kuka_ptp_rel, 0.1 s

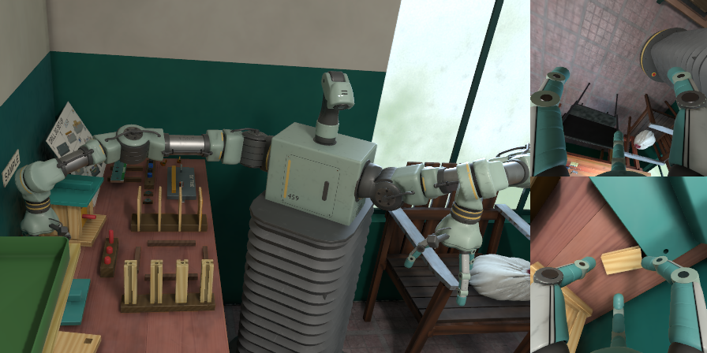R joints 99 51 -120 40 141 -96 49, 550 -584 64, 0 0 -100, 82 -57 0, 74, tips 0 -45 146, 39 22 147, -39 22 146. L joints -5 118 22 112 -96 115 -98, 339 419 288, 0 0 -100, 0 -100 0, 142, tips 0 82 147, 71 -41 147, -71 -41 147. Torso joints 310. Base. Camera 1380 402 946, -83 -35 -44, -44 89 10

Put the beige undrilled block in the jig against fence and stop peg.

R: PTP_REL {A1 -1.51, A2 -0.08, A3 2.86, A4 -0.97, A5 -1.51, A6 -0.78, A7 3.93}
R: GRIP(74.3)
